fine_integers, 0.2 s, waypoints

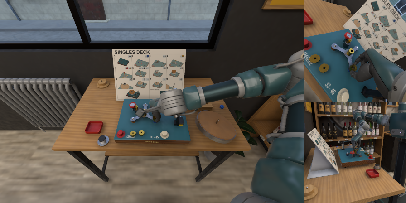R 463 -130 884, -1 -1 -100, 100 10 -1, 10, tips 15 30 124, 16 64 125, 7 45 63, -10 43 56, -22 42 51. Base. Camera 131 -25 1345, 68 -18 -71, -26 -97 0
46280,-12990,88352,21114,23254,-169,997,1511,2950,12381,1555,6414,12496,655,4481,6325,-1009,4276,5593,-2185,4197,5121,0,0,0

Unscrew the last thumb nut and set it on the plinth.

46342,-13082,88370,17258,26295,-62,0,1579,4088,12080,1677,5088,12097,652,4485,6319,-1025,4307,5588,-2149,4197,5130,-8,7,0
